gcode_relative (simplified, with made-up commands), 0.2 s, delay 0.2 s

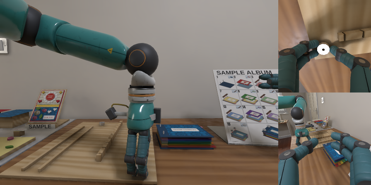R 631 -15 214, -21 98 0, 98 21 0, 26, tips 0 -22 145, 12 21 147, -12 21 146. L 419 222 24, 1 0 -100, 94 35 1, 22, tips 0 19 144, 12 -20 145, -12 -20 145. Base. Head 36 4. Camera 172 53 212, 81 58 -8, 58 -81 0

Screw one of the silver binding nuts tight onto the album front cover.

T1 G91 G1 X0.0 Y0.0 Z0.0 A0.0 B0.0 C0.0 S26.0
T2 G91 G1 X0.8 Y-0.1 Z7.1 A0.0 B0.1 C0.3 S0.3
T2 M100 (middle) 0.0 2.0 -0.1
